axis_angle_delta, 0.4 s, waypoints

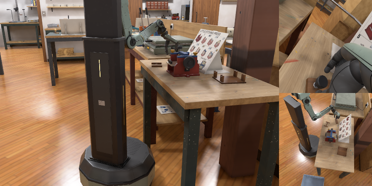R 534 -257 949, 0 1 -100, 40 -92 -1, 32, tips 19 21 149, 20 91 150, 8 52 90, -13 48 79. Base. Camera -1486 -824 1300, 87 37 -32, 39 -92 0

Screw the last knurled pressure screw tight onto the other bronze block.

position: 0.0 0.0 -1.0; rotation: -0.08 -0.31 -0.95 0.5; gripper: 3.2; thumb: 0.0 0.0 0.0; middle: 0.0 0.0 0.0; ring: 0.0 0.0 0.0
base: 0.0 0.0 0.0
